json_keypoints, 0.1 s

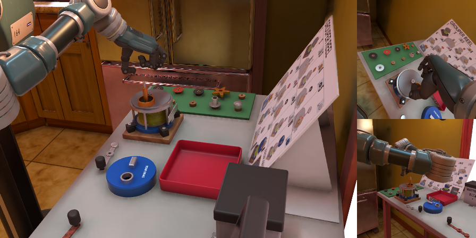R 458 -84 165, -2 9 -100, 95 32 1, 26, tips 16 18 107, 16 76 108, 6 44 72, -10 40 63, -21 39 57. Base. Camera 640 -951 554, -10 85 -52, 99 8 -6
{"arm": {"points": [460.2, -94.7, 284.3, 435.6, -91.7, 164.6, 479.6, -76.9, 164.9], "thumb": [15.9, 18.4, 106.8], "index": [16.2, 75.6, 108.0], "middle": [6.3, 44.0, 72.2], "ring": [-9.6, 39.6, 63.0], "little": [-21.4, 39.2, 57.1]}, "base": [0.0, 0.0, 0.000]}

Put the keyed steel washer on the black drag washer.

{"arm": {"points": [455.1, -53.4, 259.8, 430.4, -51.3, 140.2, 474.0, -35.8, 140.4], "thumb": [15.9, 18.9, 106.8], "index": [16.2, 75.7, 107.9], "middle": [6.3, 43.5, 73.6], "ring": [-9.6, 40.1, 65.9], "little": [-21.4, 39.2, 59.2]}, "base": [0.0, -0.1, 0.000]}
